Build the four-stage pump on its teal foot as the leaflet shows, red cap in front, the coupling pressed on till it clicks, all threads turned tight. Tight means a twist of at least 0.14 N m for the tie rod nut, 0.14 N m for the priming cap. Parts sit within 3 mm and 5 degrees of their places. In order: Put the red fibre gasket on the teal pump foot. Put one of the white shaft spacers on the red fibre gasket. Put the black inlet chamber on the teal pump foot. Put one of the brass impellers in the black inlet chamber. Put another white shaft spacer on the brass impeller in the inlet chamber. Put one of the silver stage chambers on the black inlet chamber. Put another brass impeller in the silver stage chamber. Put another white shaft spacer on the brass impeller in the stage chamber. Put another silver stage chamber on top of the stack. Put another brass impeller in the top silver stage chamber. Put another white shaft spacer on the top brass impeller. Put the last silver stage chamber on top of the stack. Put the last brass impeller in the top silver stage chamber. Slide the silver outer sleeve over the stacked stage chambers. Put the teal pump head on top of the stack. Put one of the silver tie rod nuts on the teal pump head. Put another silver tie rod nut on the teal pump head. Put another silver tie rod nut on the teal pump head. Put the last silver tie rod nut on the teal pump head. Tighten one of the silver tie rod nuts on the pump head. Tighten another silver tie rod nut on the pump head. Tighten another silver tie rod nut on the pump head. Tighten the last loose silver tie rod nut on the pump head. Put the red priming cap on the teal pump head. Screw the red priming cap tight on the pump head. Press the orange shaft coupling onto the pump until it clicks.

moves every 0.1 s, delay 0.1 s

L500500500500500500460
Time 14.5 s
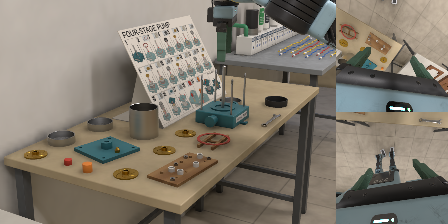C518 R604559640499600499523501597110e626521713 L536566577500600500475500403110e562526505

R498501504500502499500 L500501500500497499460
R495502511500506498500 L499502499499492498460
R490505523499513496500 L497504497499483495460
R484507537497520495500 L496506497500473492460
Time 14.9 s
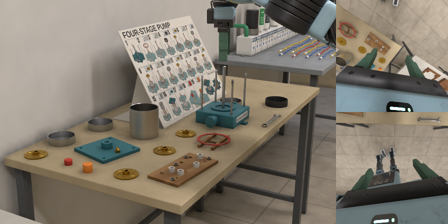C518 R603560643502600499530500595110e626522714 L535567576502600500484500401072e561527506

R479509546496526493500e521524523 L496507497501466489460
R476510551495529492500e522523520 L495508497502462488472
R474510553495530493500 L494508497504460488500e501506489
R473510553494530494500 L493509497505460489500e503505485
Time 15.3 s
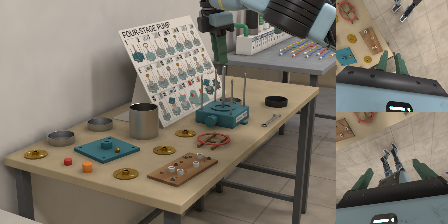C518 R593564664511599489565501576110e635532724 L533570575517598508537501407022e561529505

R473510553493531494500 L492508498507460490500
R473510553493531495500 L492507499509459491500
R472511553493530496500 L491509499510459493500
R471510552492530498500 L489508499511460495500e513508469
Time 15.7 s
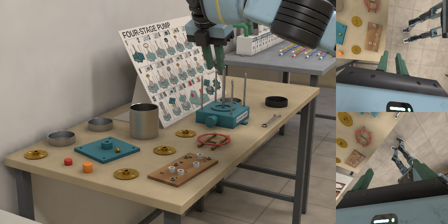C518 R580568688511596473593500538110e641542729 L530574574520593531585500447022e562533496

R470510553491531499500 L489507498512462496500e516506469
R469509554491531500500 L489506498511464498500
R469510554491531501500 L491505498509472499500
R468509554492531502500 L494502499506482500500
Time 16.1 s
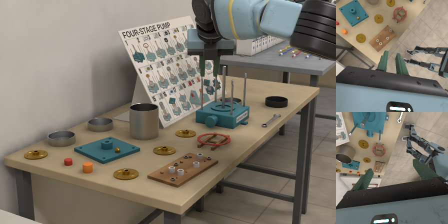C518 R567573711497590457600500492110e643547731 L525577573500585553600500500022e569536483

R468509552492529503500e490501498 L497502500503490500500
R470508549493527504500 L499501500
R476505539495522504500
R484503525497515503500
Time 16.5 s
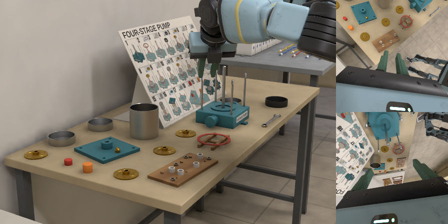C518 R555577734474584453587499451110e638549730 L524577573493583556599499513022e571537479

R490501513499508502500
hold
hold
hold
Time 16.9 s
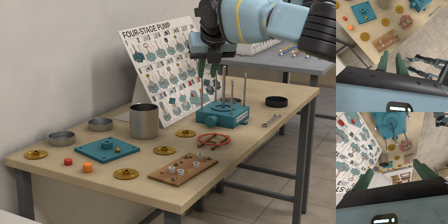C518 R551577739468583454582500443110e636549729 L524577573493583556599499513022e571537479

hold
R499505500e498508501 L499505500e496512499
R499515500500500499500e496523503 L499515501500500499500e490535497
R499525500500500498500e495537505 L498524500e485553497
R499527500e495544506 L499527500e484560498
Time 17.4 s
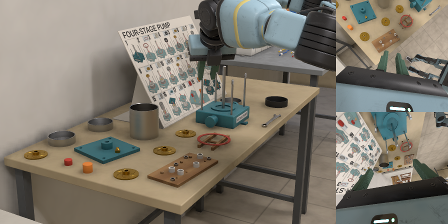C518 R551580739468583454582500443110e635554730 L524580574494583556599499513022e569543478

R500522500e497542505 L500522500e487557499
R501522500e497540504 L501523500e488554501
R501519500500500501500e497536503 L501520500e489549503
R500512500e495532502 L500513500500500501500e490544506
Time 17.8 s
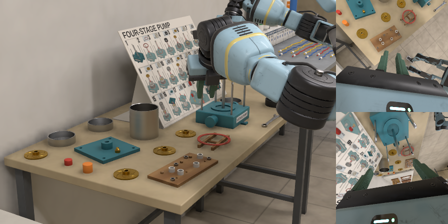C518 R551591739469583454582499443110e634573732 L523591573494583556599499513022e563569478

R501504500500500501500e494523500 L501505500e491536506
R501499499e496510500 L501499500500500501500e495518505
Le498503503
hold
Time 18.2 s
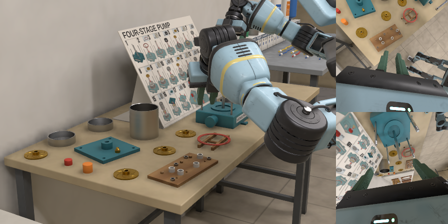C518 R551595739467583454582500442110e632583733 L524595573493583556599500513022e559584480

hold
hold
B502498496
B506492487
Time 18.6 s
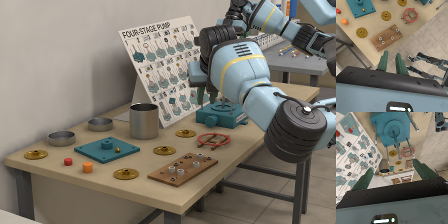C518 R551595739468583454582500442110e632583733 L524595573493583556599500513022e559584480

B512484476
B517477465
B520471457
B522468452
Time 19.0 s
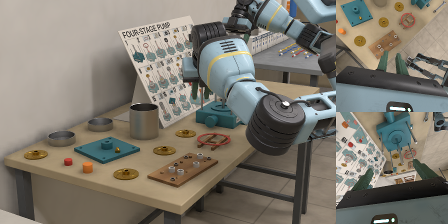C518 R559595752465583456578500437110e639583741 L520595589496582557600500506022e549584494

B522468451
R500500500 B521470453
B519473459
B516479467
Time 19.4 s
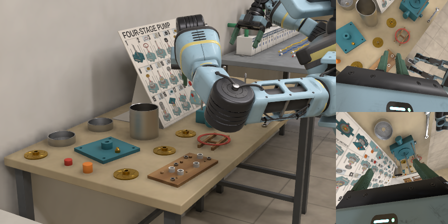C518 R579596782458583462567500426110e656583758 L516595626505583556600500491022e531584528

B510486478
B504494490
hold
hold
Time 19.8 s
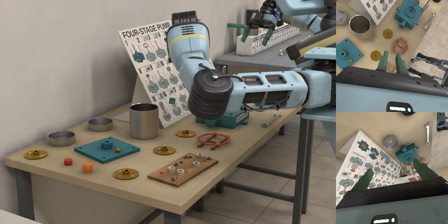C518 R590596795456582465562500422110e665583766 L516596645509583555599500484022e524584545

hold
hold
hold
hold
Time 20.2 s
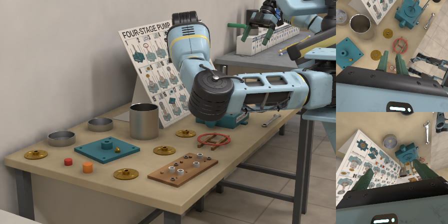C518 R590595794456583465562500422110e665583766 L516595643509583556599500484022e524584544

hold
L504506502501504500500
L510514505501509500500
L518527508502517499500
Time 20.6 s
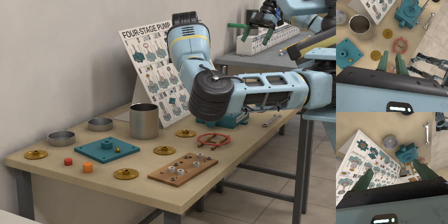C518 R590595794456583465562500422110e665583766 L517596644510582556598500482022e524584544

L526538511503524498500
L531547512504529498500
L534550513504532498500
L534551513504533497500
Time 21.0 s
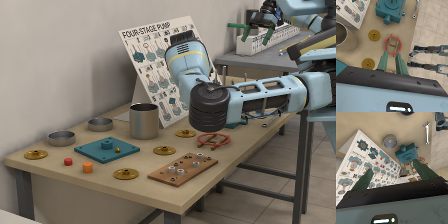C518 R590595794456583465562500422110e665583766 L527612648530580552587500450022e523594547

L533551512503532497500
L529549510502528497500e500525527
L524544507502523497500e502521524
L514533504501514498500
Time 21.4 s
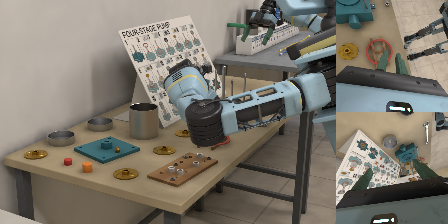C518 R590595794456583465562500422110e665583766 L541635654555576535554500416022e523607559

L505521501
L501510500500501500500
L500503500
hold
